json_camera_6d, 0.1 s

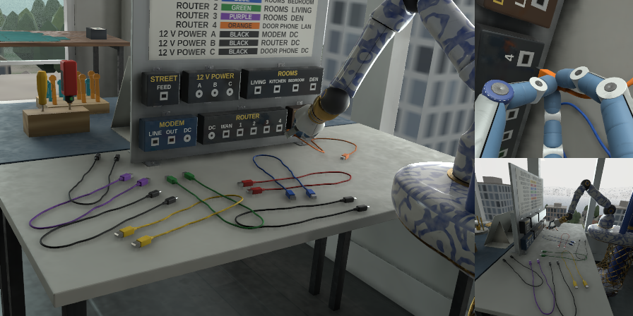R 172 -78 1626, -32 28 90, 8 96 -27, 4, tips 0 -5 143, 11 4 145, -12 5 145. Base. Camera 1315, 7 -95 -32
{"arm": {"position": [0.172, -0.078, 1.626], "rotation": [0.944, 0.017, 0.328, 0.076, 0.960, -0.271], "gripper": 0.004, "thumb": [0.000, -0.005, 0.143], "index": [0.011, 0.004, 0.145], "middle": [-0.012, 0.005, 0.145]}, "base": [0.000, 0.000, 0.000]}

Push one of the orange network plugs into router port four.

{"arm": {"position": [0.170, -0.077, 1.628], "rotation": [0.953, 0.061, 0.296, 0.001, 0.978, -0.207], "gripper": 0.004, "thumb": [0.000, 0.005, 0.136], "index": [-0.011, -0.006, 0.130], "middle": [0.010, -0.006, 0.131]}, "base": [0.000, 0.000, 0.000]}
